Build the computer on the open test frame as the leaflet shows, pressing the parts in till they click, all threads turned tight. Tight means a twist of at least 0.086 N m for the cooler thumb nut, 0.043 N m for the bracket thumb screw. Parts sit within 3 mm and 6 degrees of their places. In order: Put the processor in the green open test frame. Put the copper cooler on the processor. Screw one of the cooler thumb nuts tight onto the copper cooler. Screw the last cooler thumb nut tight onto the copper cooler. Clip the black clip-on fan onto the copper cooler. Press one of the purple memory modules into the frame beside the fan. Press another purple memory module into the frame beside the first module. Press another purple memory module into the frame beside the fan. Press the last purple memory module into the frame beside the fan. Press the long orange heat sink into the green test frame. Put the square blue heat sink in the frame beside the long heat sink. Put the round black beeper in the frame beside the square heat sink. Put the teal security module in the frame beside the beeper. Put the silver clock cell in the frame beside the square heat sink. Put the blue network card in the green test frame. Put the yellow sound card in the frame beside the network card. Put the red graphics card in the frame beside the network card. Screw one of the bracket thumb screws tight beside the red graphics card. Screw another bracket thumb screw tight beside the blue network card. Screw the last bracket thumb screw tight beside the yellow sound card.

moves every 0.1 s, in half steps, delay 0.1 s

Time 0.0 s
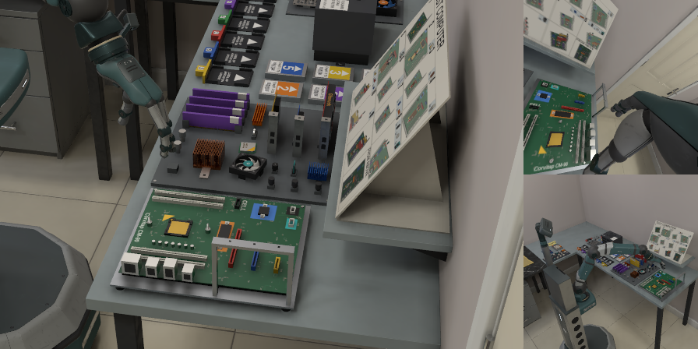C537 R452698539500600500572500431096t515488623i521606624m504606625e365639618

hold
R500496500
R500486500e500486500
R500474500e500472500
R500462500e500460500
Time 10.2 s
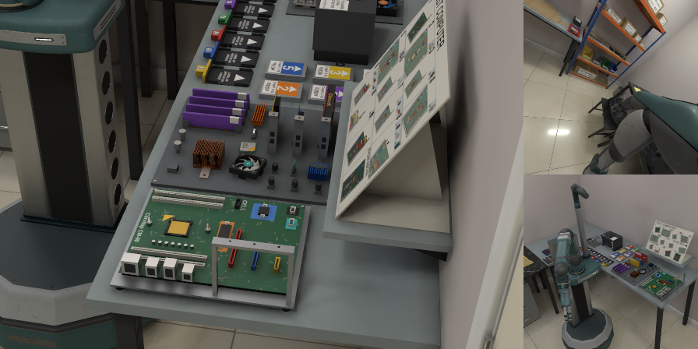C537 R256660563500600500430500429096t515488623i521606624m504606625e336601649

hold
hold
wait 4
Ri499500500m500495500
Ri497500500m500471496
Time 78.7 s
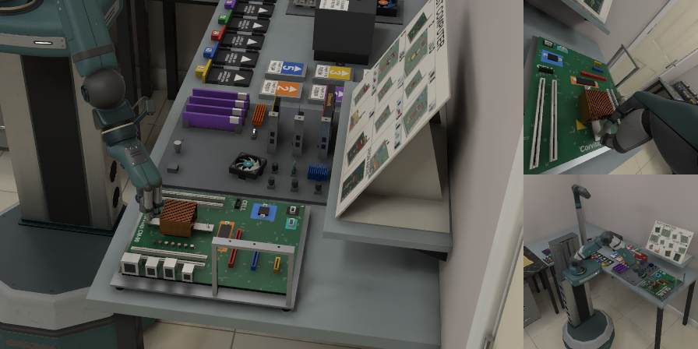C537 R449747548500600500555500416002t513535624i518559625m507545569e400625616

R500500500500500500500t504499500i498502500
Rt503496500i498504500
R500500500t502496500i499505500
R500500500t498497500i503503500
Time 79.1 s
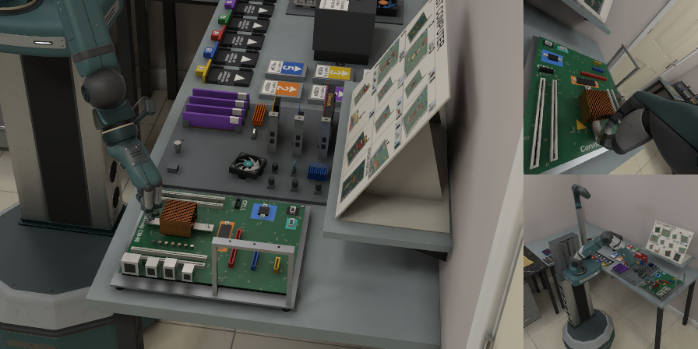C537 R449747549500600500555500416006t517532624i516563625m507545569e400625616

Rt491500500i508500500
Rt487504500i511496500
Rt488506500i510495500
R500500500t496507499i505495500
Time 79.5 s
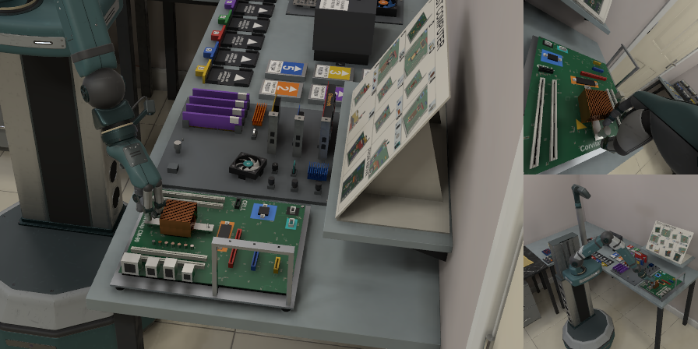C537 R449747548500600500555500416005t506532625i525560624m507545569e400625616

R503502501t504510499i499493499
Rt509512498i495490497
Rt510507499i495492498
Rt510506499
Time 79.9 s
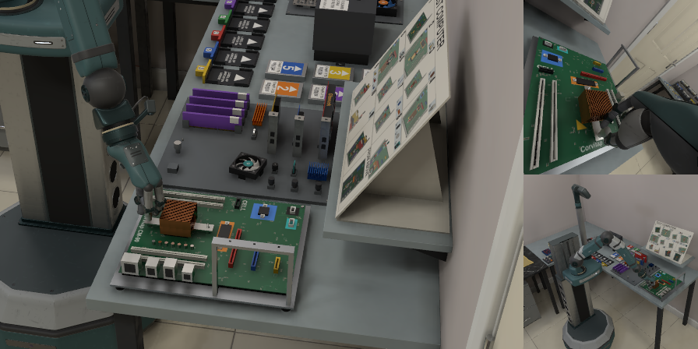C537 R449747549500600500555500416000t506539624i525556625m507545569e400625616

Ri497493497
R497502499t510507498i497493497
Rt510508497i496492496
Rt510509496i495492496
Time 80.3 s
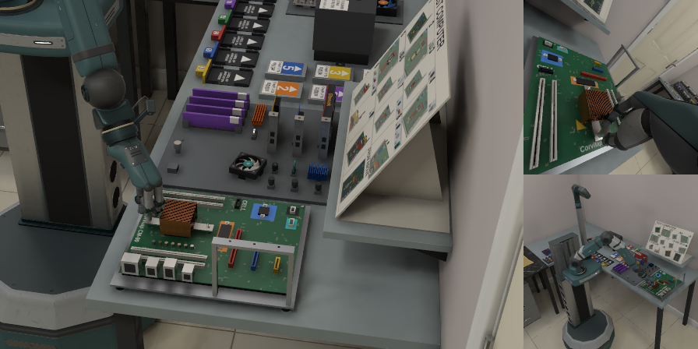C537 R449747548500600500555500416000t509537624i524558625m507545569e400625616

Rt510510496
Ri497490496
Rt508512496
R500500500t504500500i497501500
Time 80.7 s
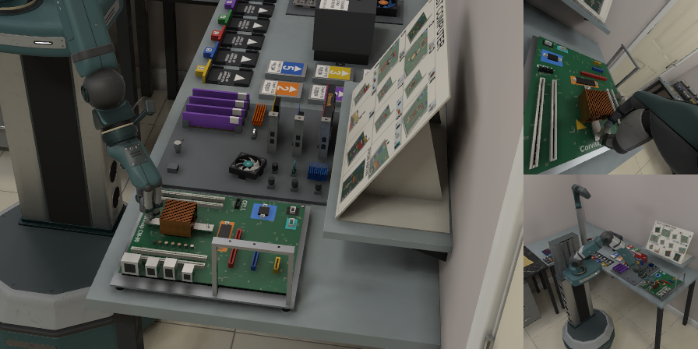C537 R449747548500600500555500416002t514535624i518560625m507545569e400625616

Rt503497500i498503500
Rt503496500i499505500
Rt500497500i502504500
R500500500t493499500i506502500
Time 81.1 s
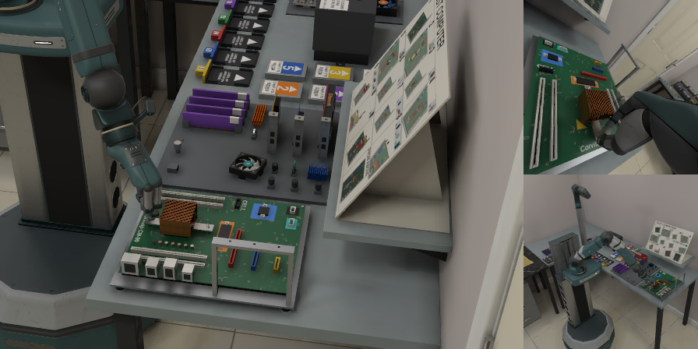C537 R449747548500600500555500416008t517531624i516564625m507545569e400625616

Rt488502500i510498500
Rt488505500i511494500
Rt493507499i507495500
R503500501t501509499i502494499
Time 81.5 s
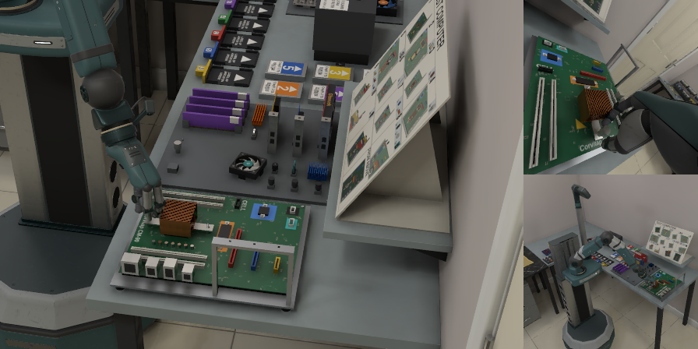C537 R449747548500600500555499416003t505533625i526559624m507545569e400625616

Rt507511499i497491498
Rt509511498i495490497
Rt509506499i495493498
Rt510506498
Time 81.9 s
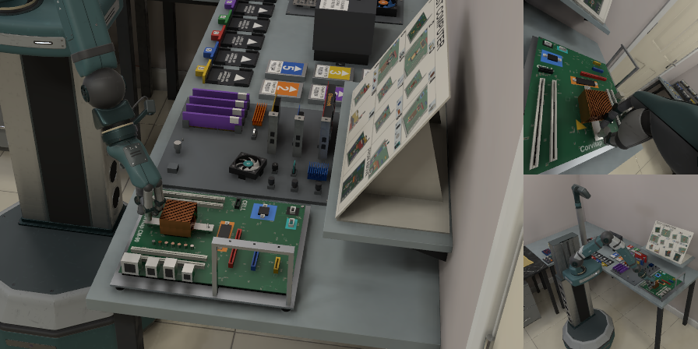C537 R449747549500600500555500416000t506540624i525556625m507545569e400625616

Ri496493497
Rt510508497i496492496
Rt511509497i496492496
Ri496491496
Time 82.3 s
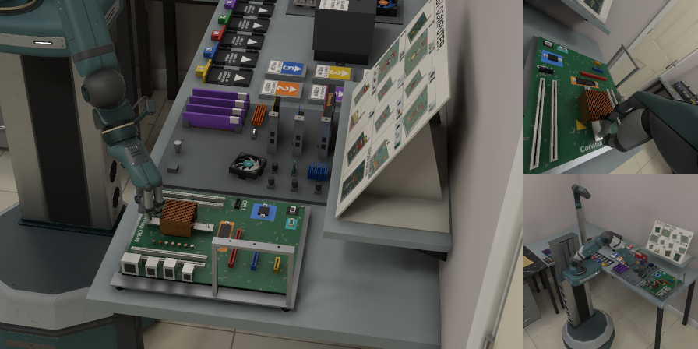C537 R449747549500600500555500416000t509537624i522558625m507545569e400625616

Rt510510496i496490496
Rt510511496
hold
Rt505498500i499502500
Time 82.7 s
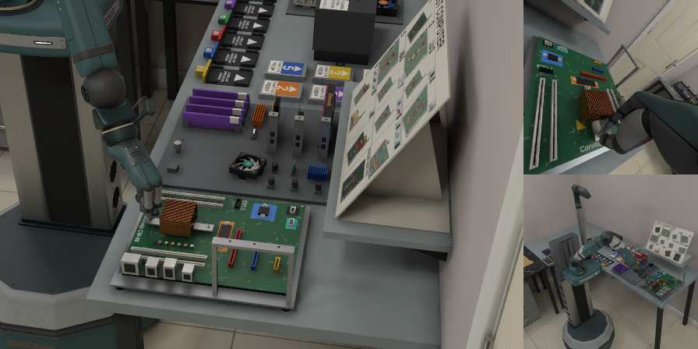C537 R449747548500600500555500416002t515535624i516560625m507545569e400625616

Rt503496500i499505500
Rt502496500i500505500
Rt496498500i504503500
Rt490501500i509499500
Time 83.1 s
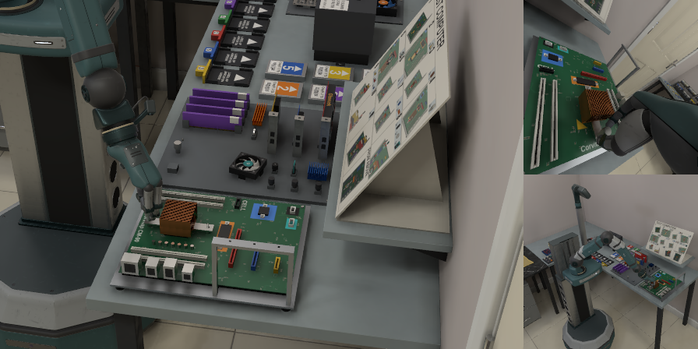C537 R449747549500600500555500416009t517531624i516564625m507545569e400625616

Rt487504500i511495500
Rt490506500i509494500
Rt498508500i504495500
Rt505510499i498493499
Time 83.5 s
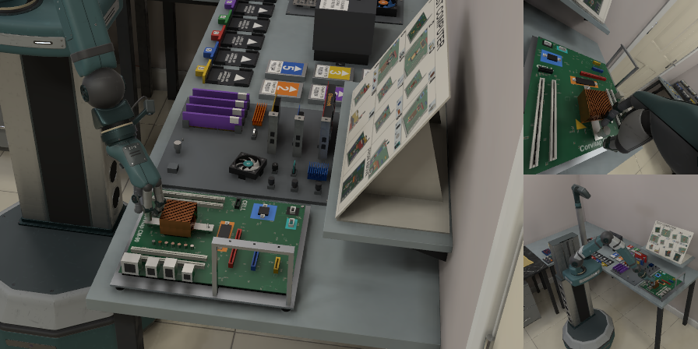C537 R449747548500600500555499416000t504536624i527557624m507545569e400625616

Rt509512498i495490497
Rt510507499i496492498
Ri496493497
Rt510507498
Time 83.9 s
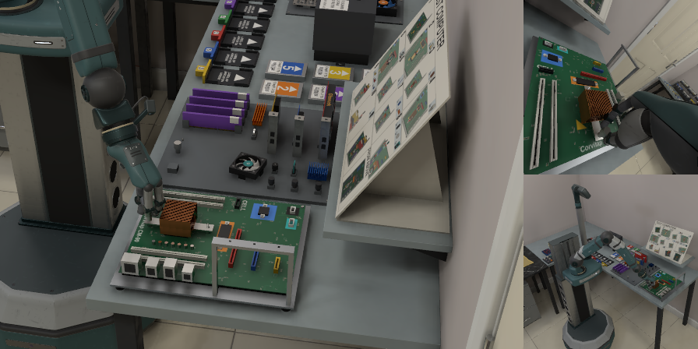C537 R449747549500600500555500416000t507539624i525556625m507545569e400625616

Ri496493496
Rt511508497i496492496
Ri495491496
Rt511510496
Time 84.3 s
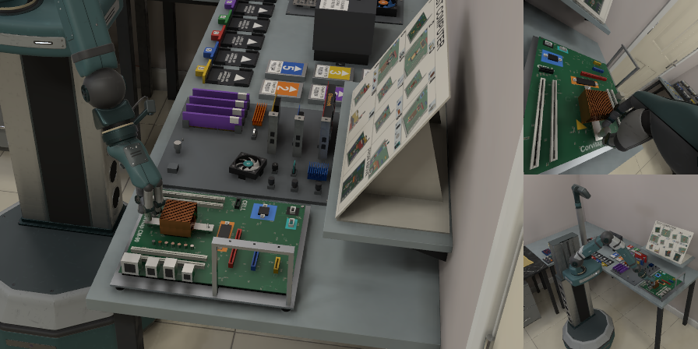C537 R449747549500600500555500416000t509536624i521559625m507545569e400625616

Ri497490496
Rt509512496
Rt505499500i498501500
Rt503496500i498504500
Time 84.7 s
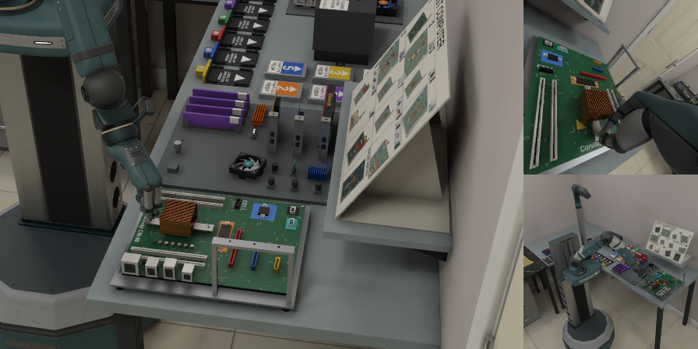C537 R449747549500600500555500416003t515534625i516561625m507545569e400625616

Rt503495500i499505500
Rt498497500i502503500
Rt492500500i507501500
Rt488503500i511497500
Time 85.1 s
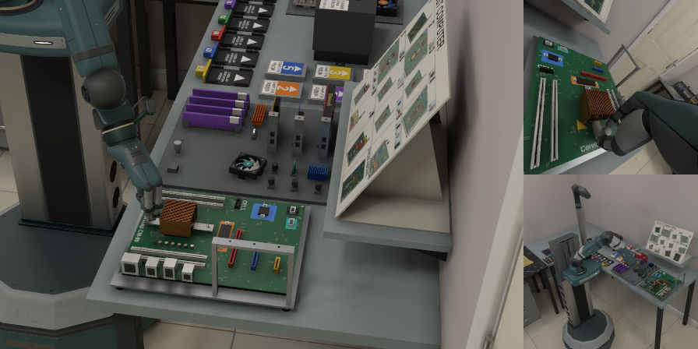C537 R449747549500600500555500416009t516530625i517565625m507545569e400625616

Rt488506500i511494500
Rt494507499i506495500
Rt502509499i500493499
Rt508511498i496491497
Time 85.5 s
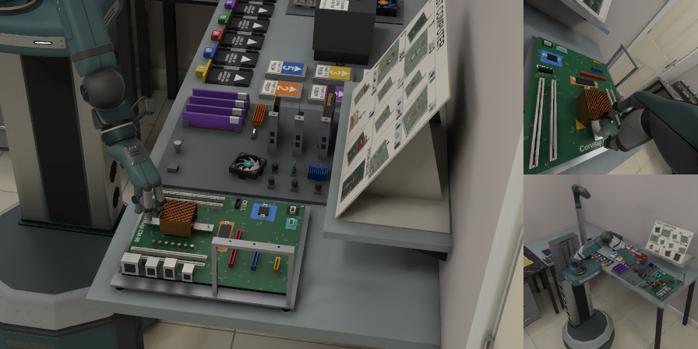C537 R449747548500600500555499416000t504538624i527557624m507545569e400625616

Rt509511498i495490497
Rt509506499i496493498
Rt509505499
Rt509506498i496493497
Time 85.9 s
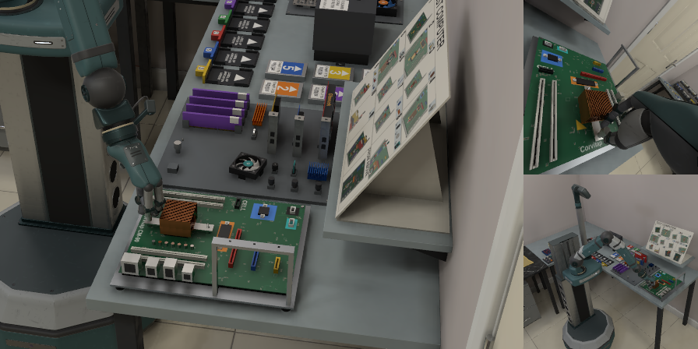C537 R449747548500600500555500416000t507540624i525557625m507545569e400625616

Rt510506497i496492496
R498502501t510507497i495492496
Rt511509497i496491496
Ri496490496
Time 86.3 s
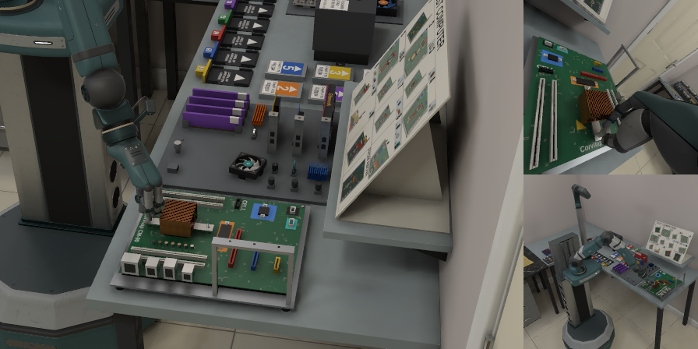C537 R449747548500600500555500416001t511536624i521559625m507545569e400625616

Rt508511496
Rt507512496
Rt503498500i499502500
Rt502495500i499505500
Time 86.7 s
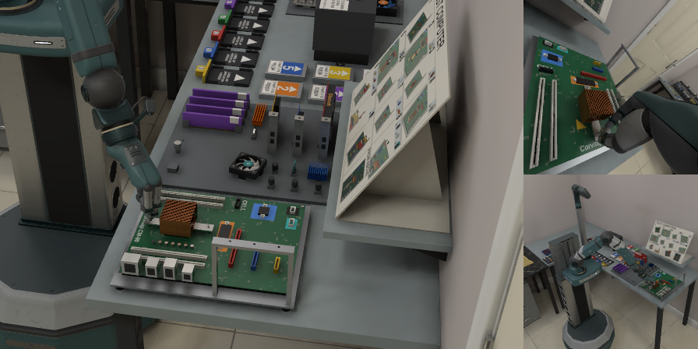C537 R449747549500600500555500416003t516535624i516560625m507545569e400625616

R502500499t500495500i501504500
R502500499t494497500i505502500
Rt489502500i510499500
Rt487505500i511495500
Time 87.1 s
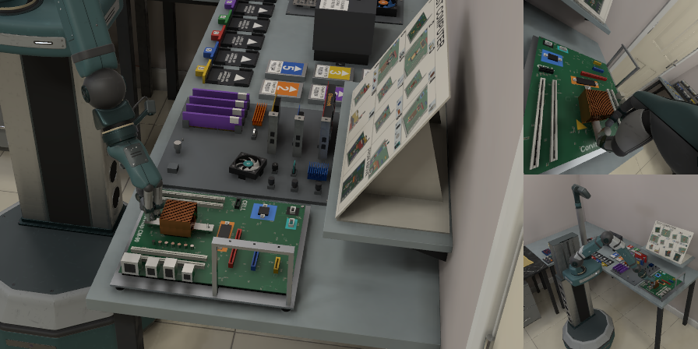C537 R449747549500600500555500416009t514530624i519564625m507545569e400625616

Rt492507500i508495500
Rt499508499i502495499
Rt506511498i497492498
Rt509511498i495490497
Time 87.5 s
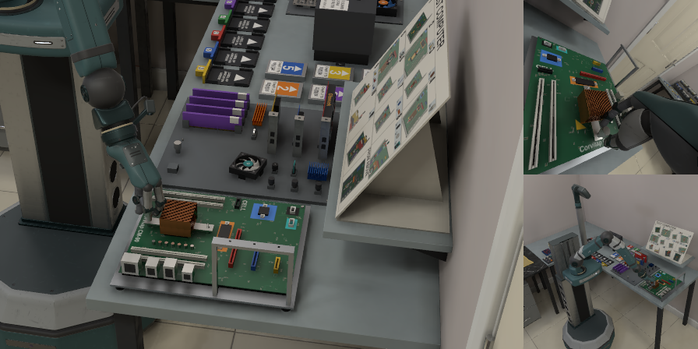C537 R449747548501600500555499416000t505538624i527557624m507545569e400625616

Rt510507499i496493498
Rt510506499
Rt510507498i497493497
R498502501t510507498i496493497
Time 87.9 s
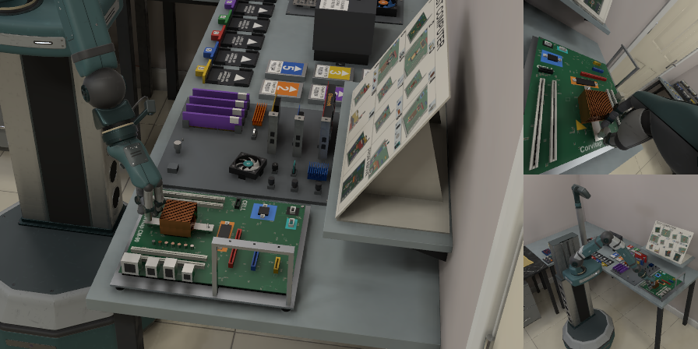C537 R449747548500600500555500416000t507538624i524557625m507545569e400625616

Rt511508497
Ri496491496
Rt510510496i496490496
Rt510511496
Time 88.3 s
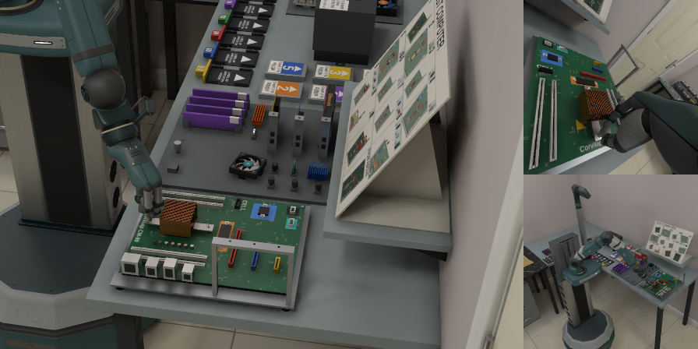C537 R449747548500600500555500416002t511535624i519559625m507545569e400625616

hold
Rt504499500i498502500
R503500501t503496500i499505500
R503500501t502495500i499505500
